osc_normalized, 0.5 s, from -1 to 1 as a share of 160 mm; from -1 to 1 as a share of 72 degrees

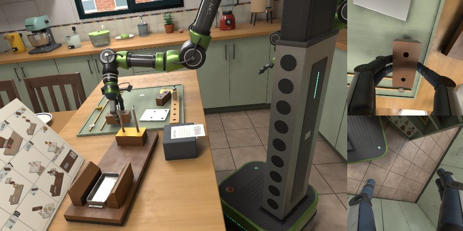R 151 -223 856, 42 -2 -91, 91 -4 42, 126, tips 0 -75 146, 12 74 147, -12 74 147. L 345 631 919, 0 0 -100, -78 62 0, 40, tips 0 28 144, 12 -29 146, -12 -29 146. Base. Camera -565 976 1386, 72 -50 -47, -62 -78 -11

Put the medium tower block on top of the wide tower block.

[0.000, 0.000, 0.000, 0.000, 0.000, 0.000, -1.00, 0.000, 0.000, 0.000, 0.000, 0.000, 0.000, 0.000, 0.000, 0.000, -0.298, 0.066, 0.713, -0.001, -0.001, -0.034, 0.60, 0.000, 0.000, 0.000, 0.000, 0.000, 0.000, 0.000, 0.000, 0.000, 0.000, 0.000, 0.000]
